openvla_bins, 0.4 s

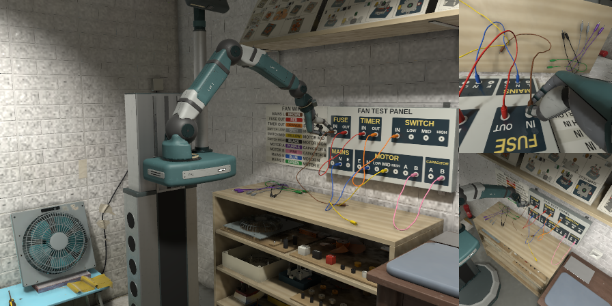R 430 -94 1787, 92 34 20, -39 83 40, 1, tips 15 35 124, 16 57 126, 7 44 65. Base. Camera 457, -1 -99 -14

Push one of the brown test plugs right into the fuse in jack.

130 128 129 128 128 128 0 128 128 128 128 128 128 128 128 128 128 128 128
